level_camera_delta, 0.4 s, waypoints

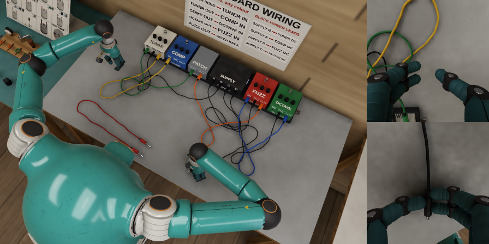R 99 1261 336, 1 100 0, 39 0 -92, 5, tips 0 -11 128, 12 11 130, -12 11 129. L -268 1168 796, -1 100 1, -84 -1 55, 22, tips 0 20 145, 12 -19 147, -12 -19 147. Base. Camera 2087, 4 91 40, 100 -4 0

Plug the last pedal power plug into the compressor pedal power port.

R479438522497523500495t500503499i500497499m500496499 L500500500500500500501t500501500i500500500m500500500 B500500500
